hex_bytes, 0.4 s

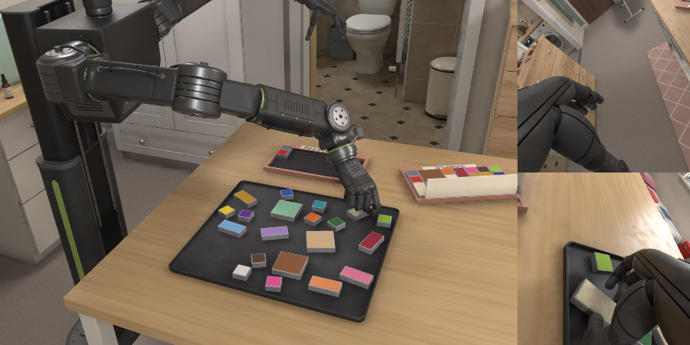R 189 631 902, -1 100 0, 53 0 -85, 20, tips 14 17 90, 14 62 91, 5 37 62, -8 34 56, -18 33 50. L 171 405 1447, 0 100 0, -100 0 3, 81, tips 13 10 103, 18 -89 104, 3 -90 105, -11 -90 102, -24 -88 86. Base. Camera 1496, -2 50 86, 100 5 0

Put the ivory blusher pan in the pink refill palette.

801800823800800800C0C800800800800800800800800800800800800800800800800800800800800800000800800800800800800800800800800800800800800800800800800
